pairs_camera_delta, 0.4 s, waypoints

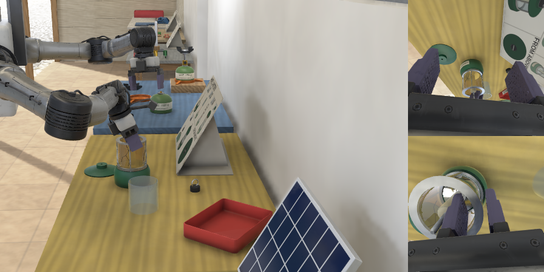R -215 25 1647, 34 86 39, 34 27 -90, 28. L -207 -180 1924, 6 99 16, 96 -2 -27, 94. Base. Camera 643, 1 -96 -29

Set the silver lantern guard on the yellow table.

R: position x=+0 y=+0 z=+0 grip=-28 | base forward=+0 left=+0 turn_left=+0.0
